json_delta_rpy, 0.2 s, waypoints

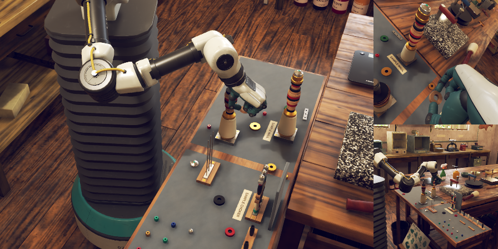R 443 -424 1052, -14 9 -99, 99 -1 -14, 11, tips 18 28 107, 18 64 108, 6 45 64, -10 42 57, -22 41 52. Base. Camera 332 -1408 1895, -4 74 -67, 100 6 1

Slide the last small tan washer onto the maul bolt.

{"arm": {"position": {"x": -4.6, "y": 25.8, "z": 23.1}, "rotation": {"roll": 2.4, "pitch": -1.5, "yaw": 16.5}, "grip": 0.00, "thumb": {"thumb_x": -0.3, "thumb_y": 2.2, "thumb_z": -1.6}, "index": {"index_x": 1.0, "index_y": -6.0, "index_z": -2.8}, "middle": {"middle_x": 0.0, "middle_y": 0.0, "middle_z": 0.2}, "ring": {"ring_x": -0.1, "ring_y": 0.2, "ring_z": -0.2}, "little": {"little_x": 0.4, "little_y": 0.0, "little_z": 0.0}}, "base": {"forward": -0.1, "left": 0.0, "turn_left": 0.0}}
